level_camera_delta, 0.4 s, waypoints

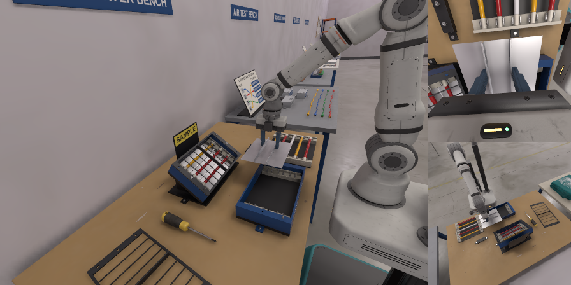R 199 405 731, 0 100 -1, 87 -1 -50, 47. Base. Camera 532, -4 46 89, 100 8 0

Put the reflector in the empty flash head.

R506523394499500500491 B500500500
